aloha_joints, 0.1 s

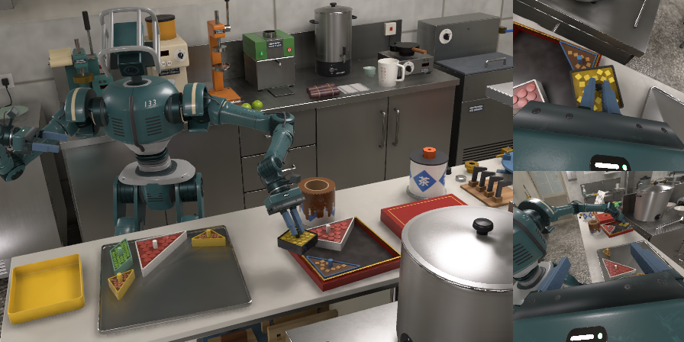R joints 55 43 -18 97 -51 87 -49, 431 -154 385, -13 96 -24, 98 16 10, 110. L joints 59 73 -63 86 -133 57 55, 564 562 135, 58 37 -72, 54 -84 1, 13. Torso joints 425. Base. Camera 1985 559 1008, -90 -7 -43, -5 100 -6
[1.030, 1.282, -1.092, 1.503, -2.313, 1.000, 0.960, 0.12, 0.956, 0.743, -0.320, 1.688, -0.890, 1.524, -0.853, 1.00, 0.425, 0.000, 0.000, 0.000]

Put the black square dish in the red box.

[0.999, 1.320, -1.085, 1.463, -2.349, 1.026, 1.058, 0.00, 0.956, 0.743, -0.319, 1.688, -0.890, 1.524, -0.853, 1.00, 0.425, 0.000, 0.000, 0.000]
